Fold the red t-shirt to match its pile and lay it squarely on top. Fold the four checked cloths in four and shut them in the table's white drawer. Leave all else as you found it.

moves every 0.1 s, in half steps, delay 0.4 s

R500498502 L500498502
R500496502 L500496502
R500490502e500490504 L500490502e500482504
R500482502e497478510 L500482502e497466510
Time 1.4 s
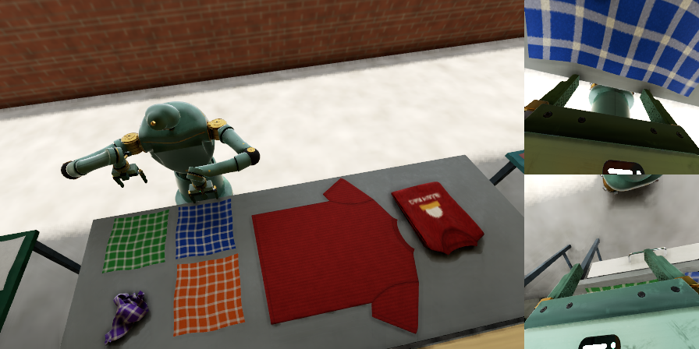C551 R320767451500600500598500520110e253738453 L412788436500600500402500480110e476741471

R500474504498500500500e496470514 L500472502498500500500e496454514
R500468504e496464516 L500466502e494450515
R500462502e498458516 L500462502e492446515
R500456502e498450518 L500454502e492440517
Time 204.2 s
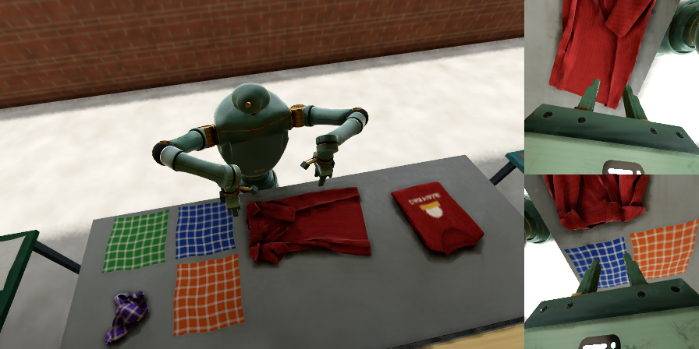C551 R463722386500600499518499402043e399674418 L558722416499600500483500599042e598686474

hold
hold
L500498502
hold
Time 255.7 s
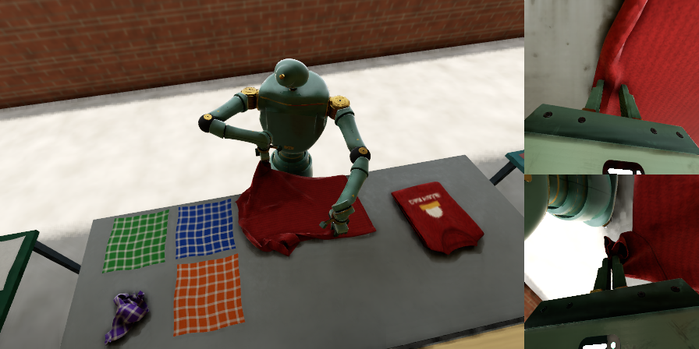C551 R491777494496598520516521403005e424707497 L574789387500600500481500598023e605726452

L500504500500500500494
hold
L502504502500500500496
hold
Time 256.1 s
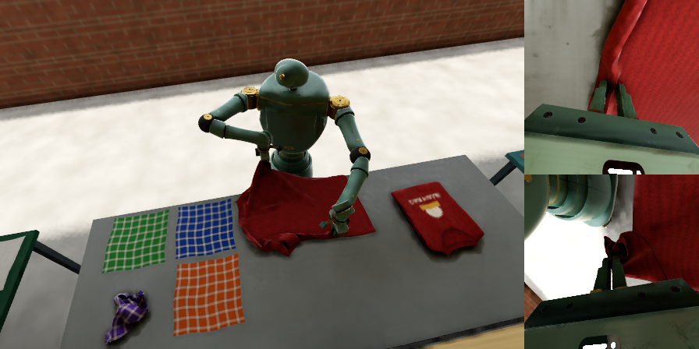C551 R491777494496598520516521403005e424707497 L574789387500600500481500598019e605726452

L502504500500500498497
hold
hold
hold
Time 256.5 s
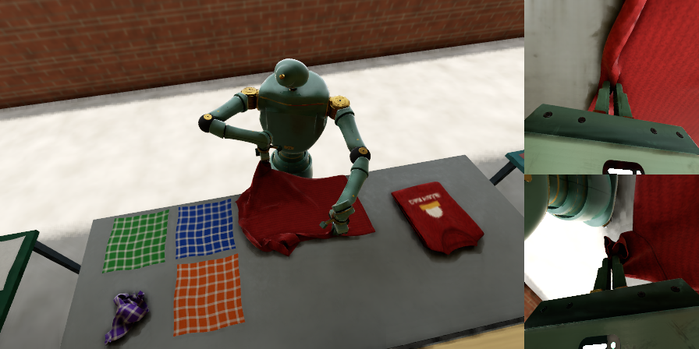C551 R491777494496598520516521403005e424707497 L574789387500600500481500598009e605726452

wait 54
R500504496 L502494496
R503508492 L503484492
R503506494 L501484492
R500502498
hold
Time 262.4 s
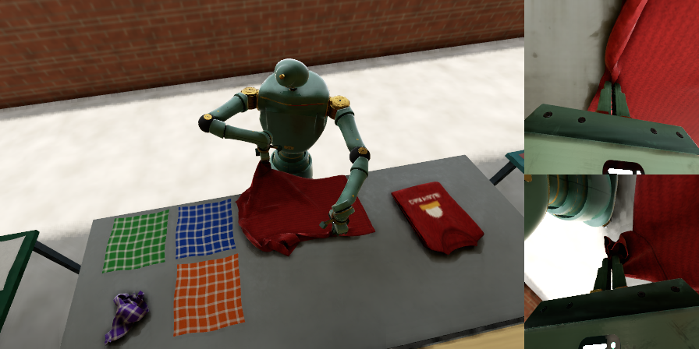C551 R491777494496598520516521403005e424707497 L574789387500600500481500598004e605726452

hold
hold
B502501500
B505503500
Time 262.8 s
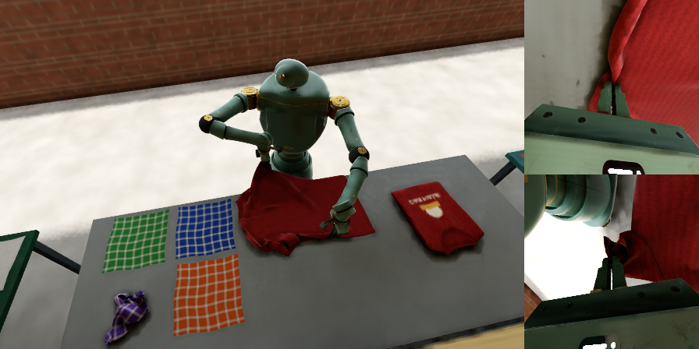C551 R491778493496598520516521403005e425708496 L574786385500600500481500598004e603725452

B508506500
B511508500
B514510500
B517511500
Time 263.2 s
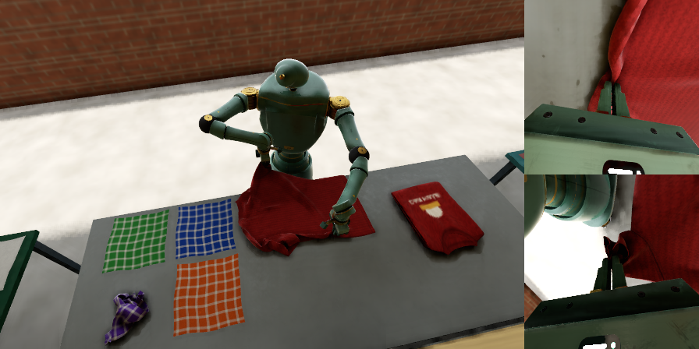C551 R491778492496598520516521403005e425708495 L574786385501600500481500598004e604725451

B519513500
B520514500
B521514500
B521514500
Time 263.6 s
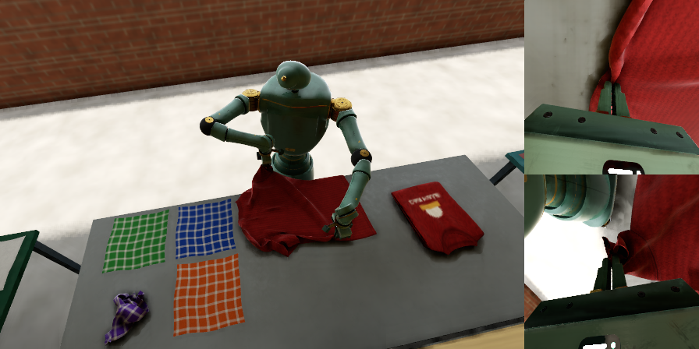C551 R494778486496598520516521403005e427708489 L577786378500600500481500598004e606725444

B521514500
B520513500
B518512500
B515510500
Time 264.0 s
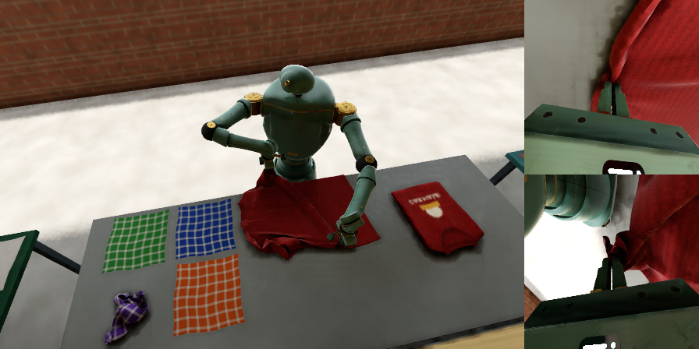C551 R497778476496598520516521403005e431708479 L581786368500600500481500598004e610725435

B512509500
B510507500
B506504500
hold
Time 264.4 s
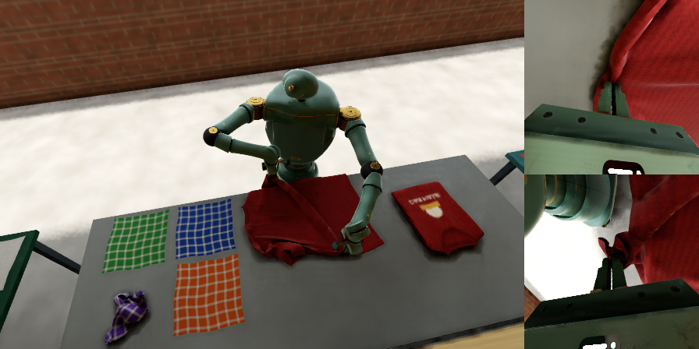C551 R500778468496598520516521404005e434708471 L584787361500600500481500598004e613725426

hold
hold
hold
hold
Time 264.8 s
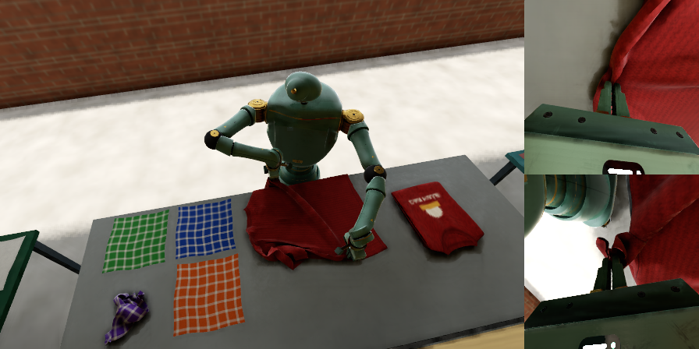C551 R502778464496598521516521404005e435708468 L585787357500600500481500598004e614725423

hold
hold
hold
hold
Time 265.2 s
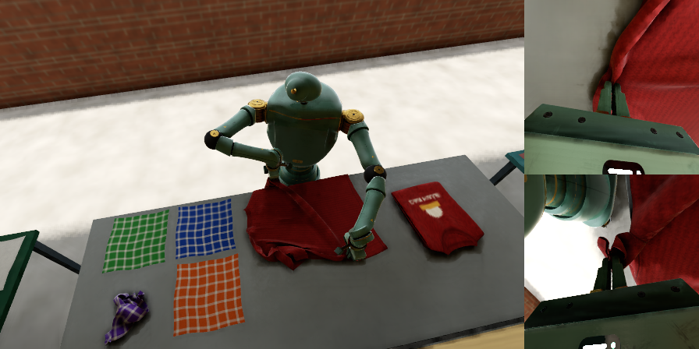C551 R502778464496598520516521404005e435708468 L585787357500600500481500598004e614725423

B501501500
B504503500
B508505500
B512508500
B515510500
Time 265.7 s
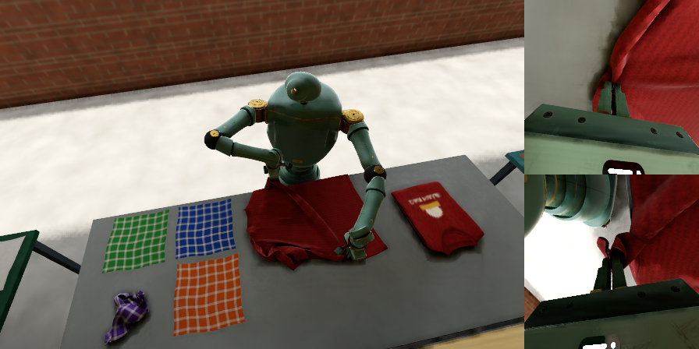C551 R502778464496598520516521403005e435708468 L585786357501600500481500598004e614725423

B518512500
B519513500
B520513500
B520513500
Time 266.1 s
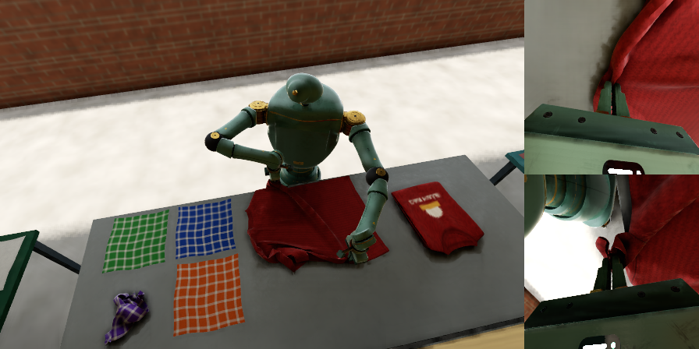C551 R504778458496598520516521403005e437708463 L587786351500600500481500598004e616725418

B518512500
B516511499
B513508499
B509506500
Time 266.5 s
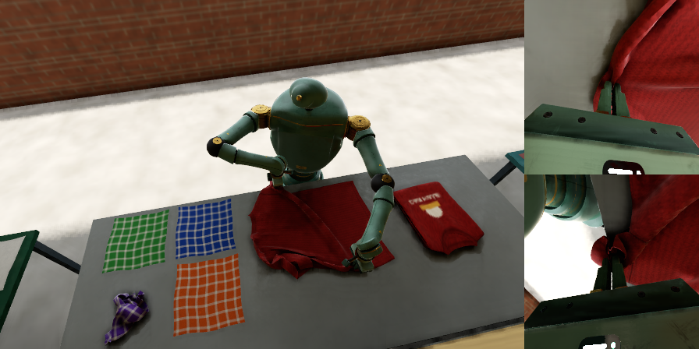C551 R507778450496598520516521403005e441708453 L590786342500600500481500598004e620725409

B505503500
hold
hold
hold
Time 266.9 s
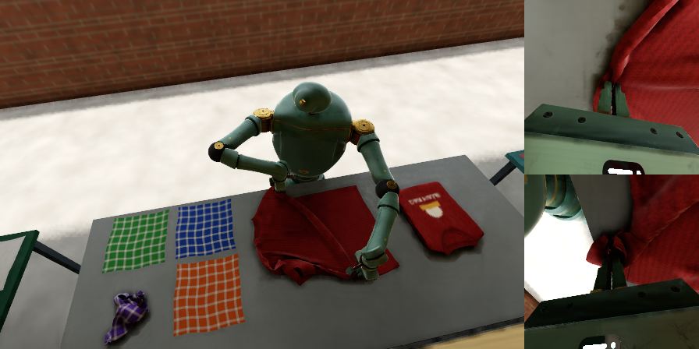C551 R509778444496598520516521404005e443708447 L592787336500600500481500598004e622725403

hold
hold
L500498502500500500513
hold
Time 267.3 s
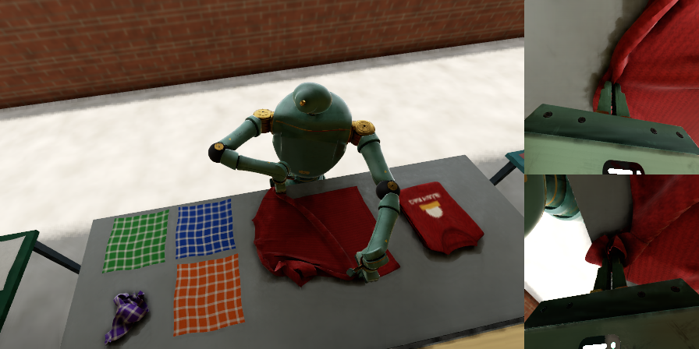C551 R509778443496598520516521403005e443708447 L592786336500600500481500598004e622725402

hold
L500498500
L500494500500500500523
L500488502
L501472506
L505442513
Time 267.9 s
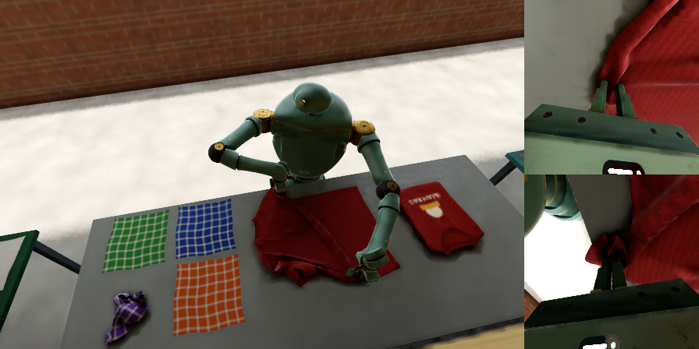C551 R509778443496598520516521403005e443708447 L592786336500600500481500598017e622725402

L509422525
L514422540
L522432555
L527442565
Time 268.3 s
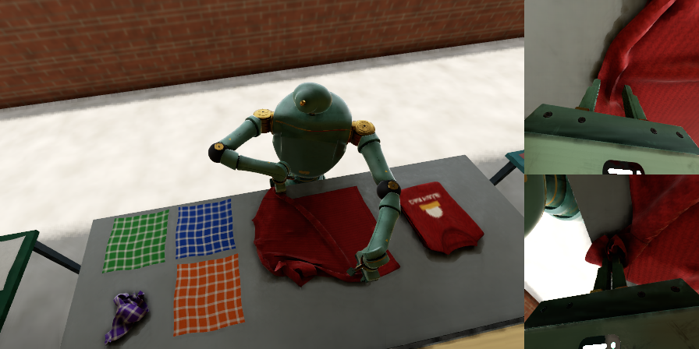C551 R509778443496598520516521403005e443708447 L592782336500600500481500598040e625722402

L530448572
L532452574
L534454574
L533454576504498502500
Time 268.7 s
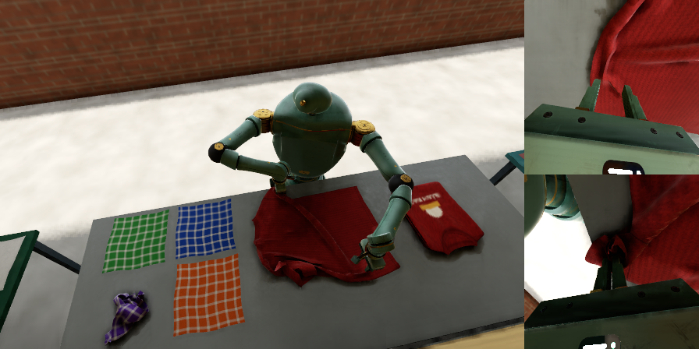C551 R509778443496598520516521403005e443708447 L597766347501600499482501598040e639715406

L533456576
L531456576
L531456576
L534456574
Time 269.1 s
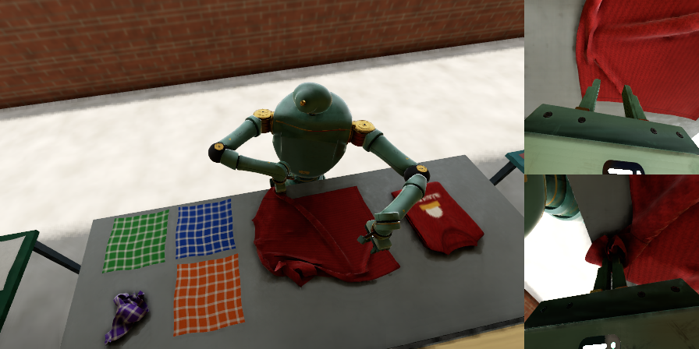C551 R509778443496598520516521403005e443708447 L603757360501600499482501598040e654710414

L530460568
L524468555
L514480536
L508490517
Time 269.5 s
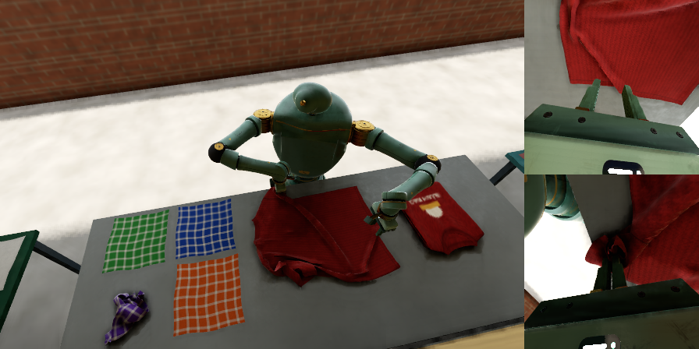C551 R509778443496598520516521403005e443708447 L610747377500600499481501598040e665706424

hold
L500500502
hold
hold
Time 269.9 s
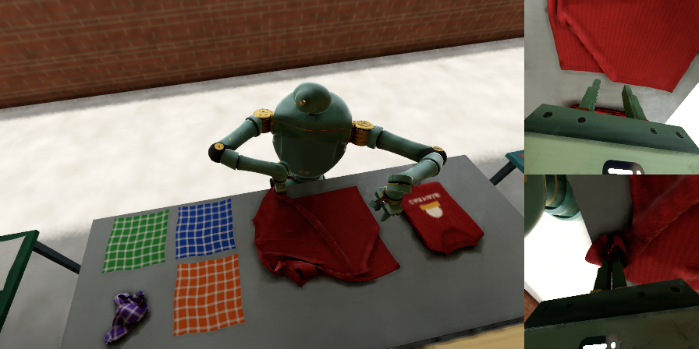C551 R509778443496598520516521403005e443708447 L614743384500600500481500598040e670705429

R500498498 B499500500
R498498496 B498499501
R498500496 B497499502
R499500494500502500500 B495498503
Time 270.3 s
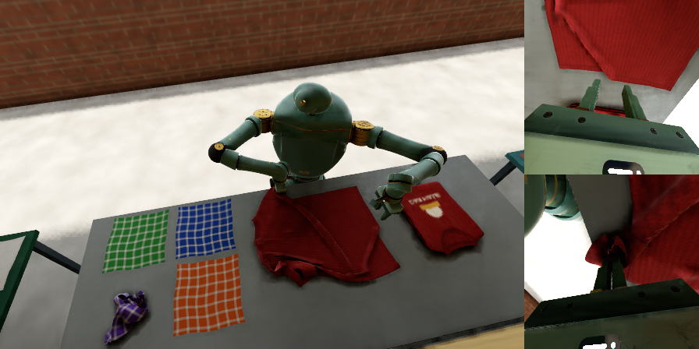C551 R509778443496598520516521403005e443708447 L614743385500600500481500598040e670705429

R499500490 B494498503
R497498490 B493498504
R495500487500502500500 B492497504
R498500484 B491496505
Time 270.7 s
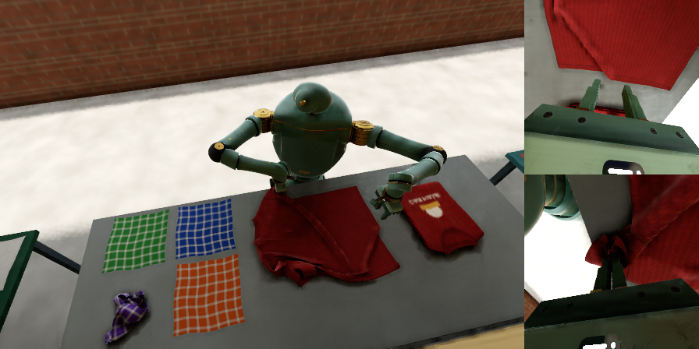C551 R509778443496598520516521403005e443708448 L615743386500600500480500598040e670705431

R496500481500502500500 L500498502 B490496506
R496498481500502500500 B489496506
R496498479 B488496506
R495498477498504500500 B487496507
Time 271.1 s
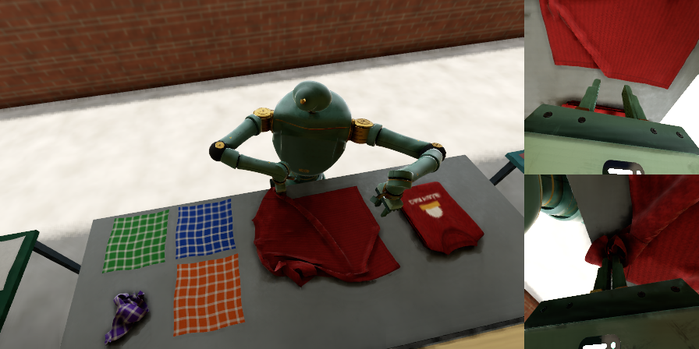C551 R509778443496598521516521403005e444708450 L616743390500600500479500598040e671705435

R495500477 B486495508
R495500475500504502500 B486495508
R495500473 B485495508
R495498471500502500500 B484495508
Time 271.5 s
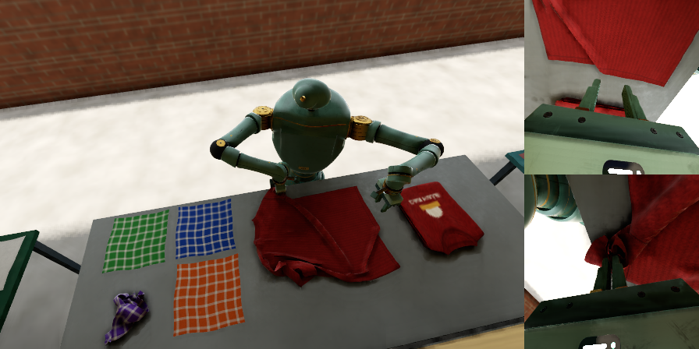C551 R509778443497598521516521404005e445707453 L618743397500600500477500597040e672705443

R495498473498504500500 B484494509
R493498473 B484494509
R493500471500504500500 B484494509
R495500471500504500500 B483494509
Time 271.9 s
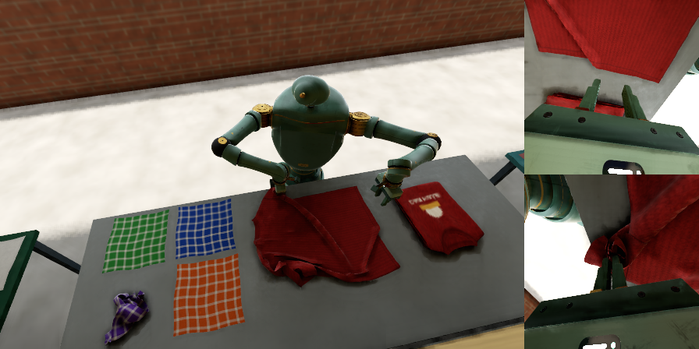C551 R509779442496598521516521404005e446707456 L620743404500600500475500597040e673705452

R495500471500504500500 B483494509
R493500471 B483494509
R493500471500504500500 B483494509
R495500471 B484494509
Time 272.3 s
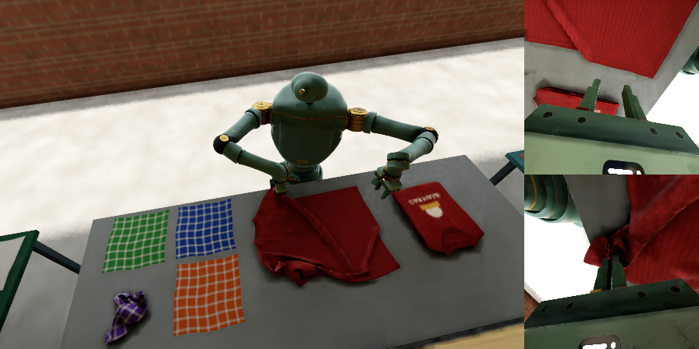C551 R509778442496598520516521403005e448707460 L622743412500600500473500596040e673705462

R495498473498504500500 B484494509
R495498473 B484494509
R493500473500504502500 B485495508
R495500475 B486495508
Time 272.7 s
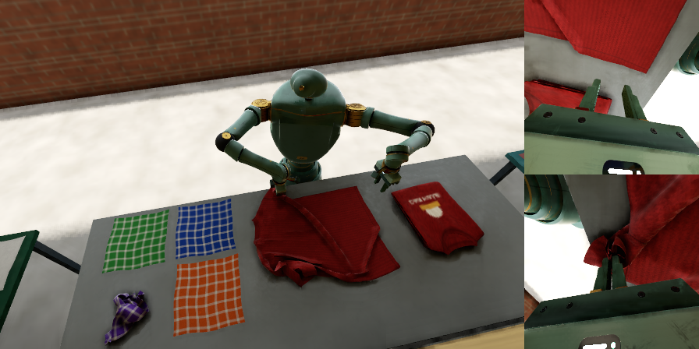C551 R509778442497598521516521404005e450707464 L624743423500600500470500595040e674705473

R495500475500502500500 B486495508
R495498477498502500500 B487495507
R494498479498504500500 B487496506
R496500479 B488496506
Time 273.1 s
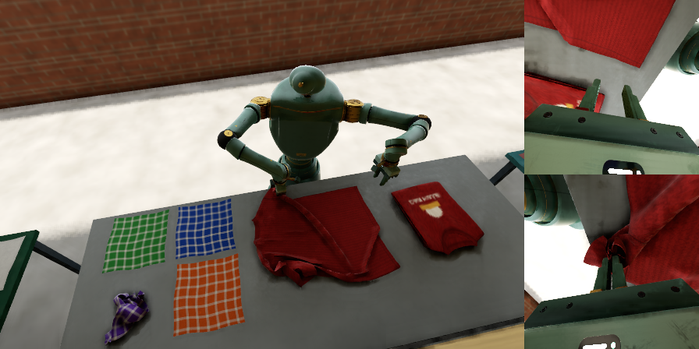C551 R509778442496598520516521403005e452707467 L625742430500600500468500595040e674705482

R498500482500502500500 B489496506
R498498484 B491496506
R496500485500502500500 B492497505
R497500488 B493498504
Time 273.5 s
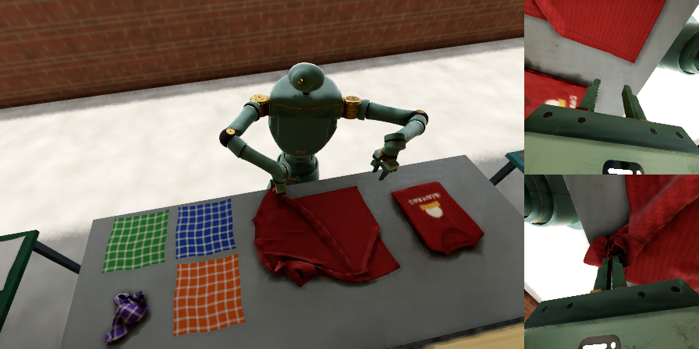C551 R509778442496598520516520403005e454707470 L626743438500600500466500594040e674705490

R499500490 B493498503
R499498492 B494498503
R497498494500502500500 B496498502
B498499501
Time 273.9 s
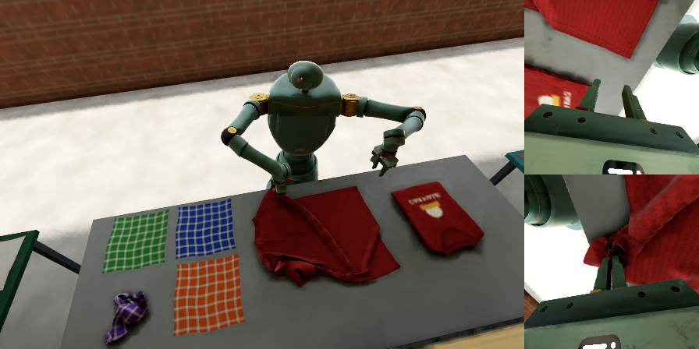C551 R509778442496598520516521403005e455707471 L627743442500600500465500594040e674705496

R500500498
hold
hold
hold
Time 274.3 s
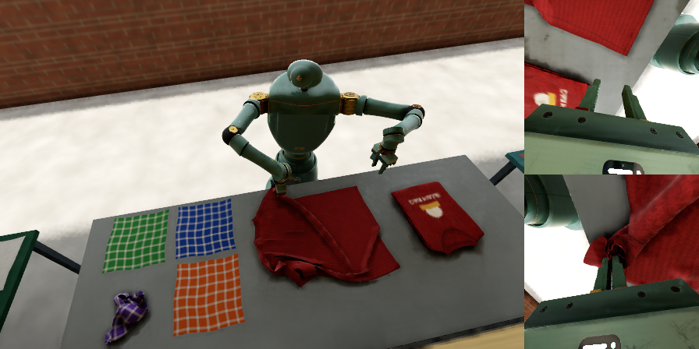C551 R509778442496598520516521404005e456707473 L627742445500600500464500593040e674705498

L496508502500506500500
L492518501500514500500
L486530500500524500500
L482538500500530500500
L480542500500534500500
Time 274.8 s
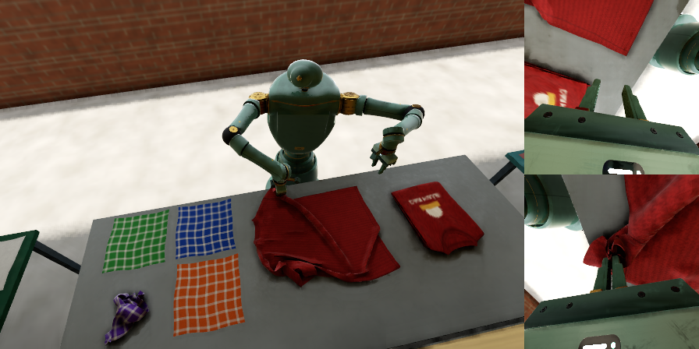C551 R510778442496598520516521403005e456707473 L627743445500600500464500593040e674705498

L480542500500534500500
L480542500500534500500
L480542500498532502500
L480542500498532502500
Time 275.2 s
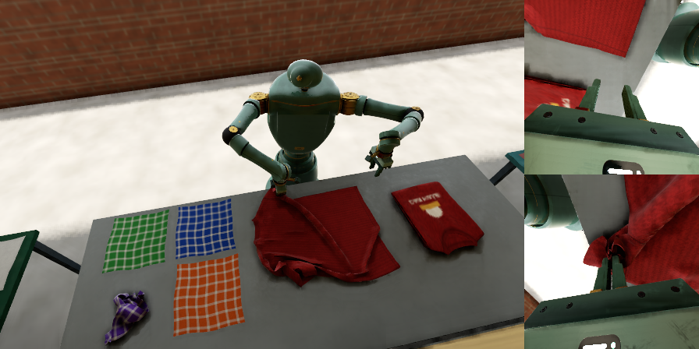C551 R510778442496598520516521403005e456707472 L624750445500600501481500598040e674709496

L480544502500534500500
L480542500500534500500
L478542499500534500500
L480542500500532500500
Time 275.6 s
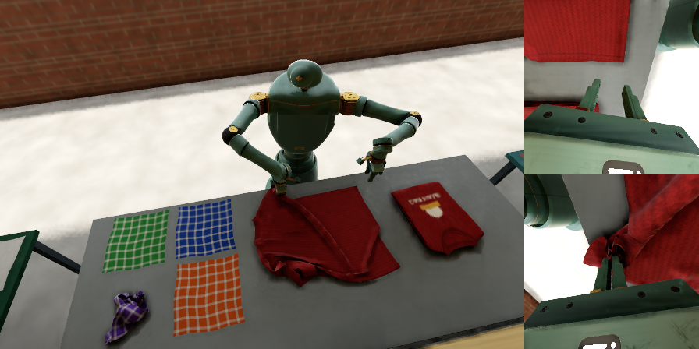C551 R510778442496598520516521403005e456707472 L620759445500600500506500600040e673713494

L480544500498532500500
L480544500498534502500
L480540502500532502500
L484532500500526500500
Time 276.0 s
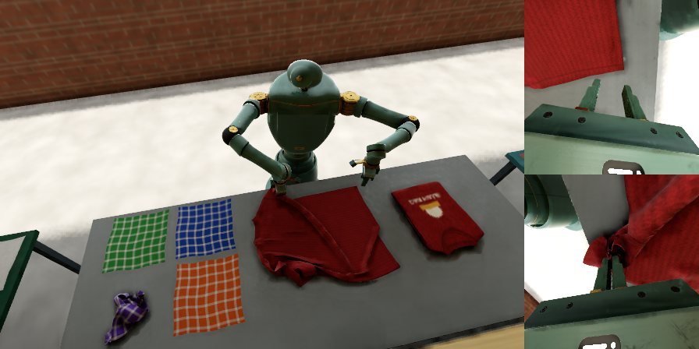C551 R510778442496598520516521403005e456707472 L616768444500600501530499595040e670718491

L488524501500520500500
L494512501
L498504502
hold
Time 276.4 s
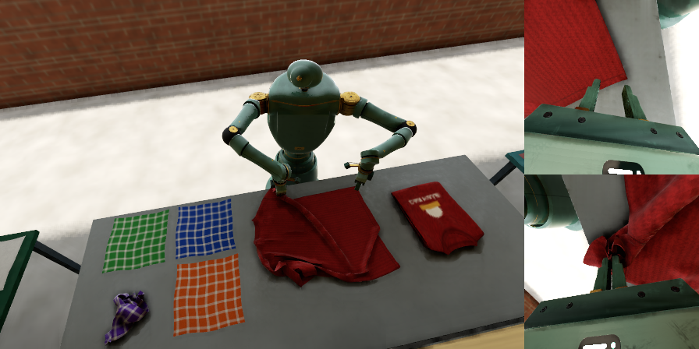C551 R510778442496598520516521403005e456707472 L612777444500600500551500586040e668723489

hold
L500506502
L500514502
L498526504
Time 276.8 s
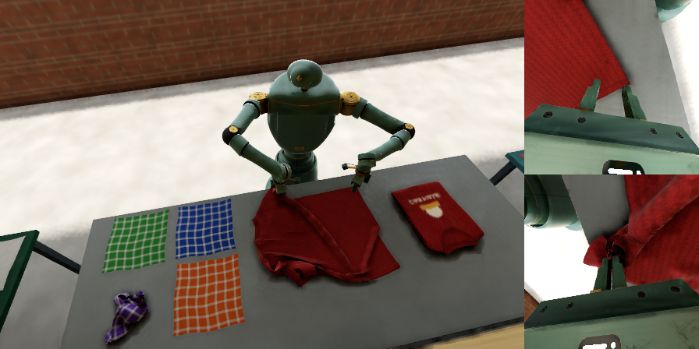C551 R510778442496598520516521403005e456707472 L610780444500600500556500583040e668725489

L495532506
L497528506498500500500
L498520504
L500510502
L500504502
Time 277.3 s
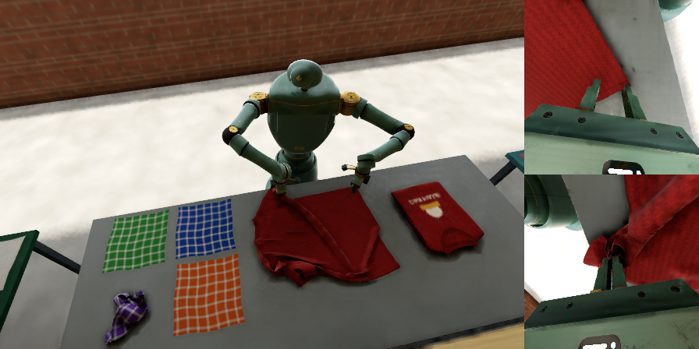C551 R510778442496598520516521403005e456707472 L610785445500600500556500583040e668727489

L500500502
hold
hold
L500500502
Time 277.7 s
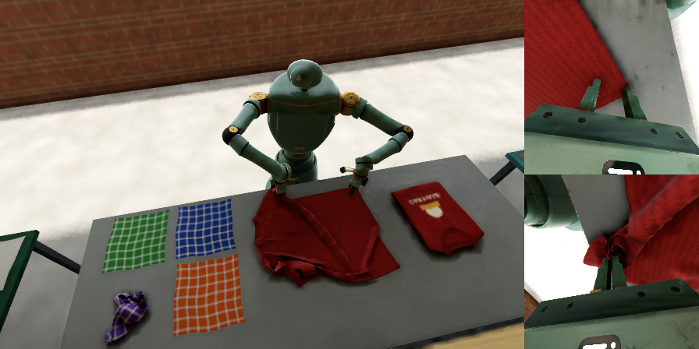C551 R510778442496598520516521403005e456707472 L610788445500600499556501583040e668728490

L500502502
L500504500
L500504500
L500504500
L500504502500500500493
hold
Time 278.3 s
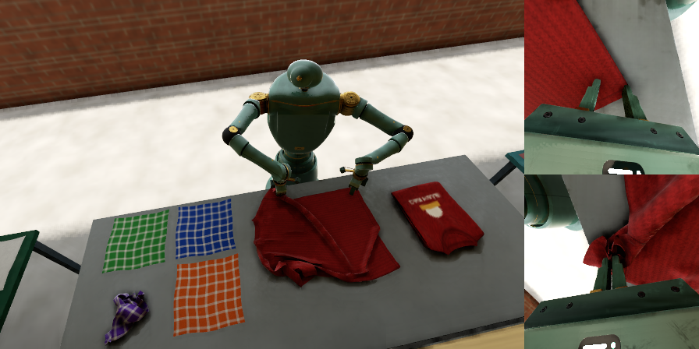C551 R510778442496598520516521403005e456707472 L610788445500600499556501583040e668729490

L500504500
hold
L500504502500500500496
hold
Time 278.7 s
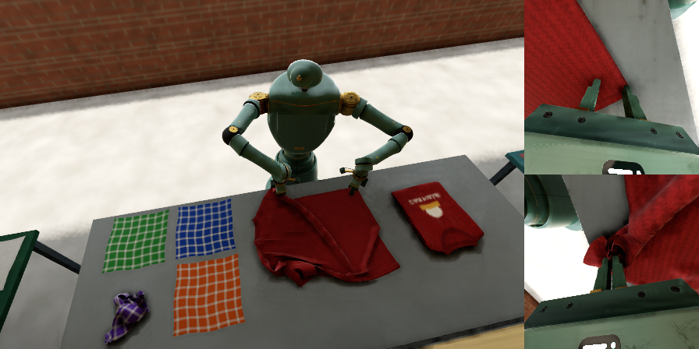C551 R510778442496598520516521403005e456707473 L610789445500600499556501583033e668729490

L502502502500500500494
hold
L500504500500500500495
hold
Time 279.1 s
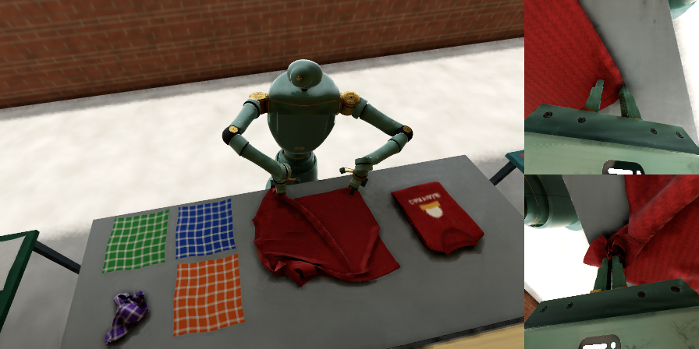C551 R510778442496598520516521403005e456707473 L609789445500600499556501583029e668729490

L502504502500500500495
hold
L502502502500500500495
L500504500
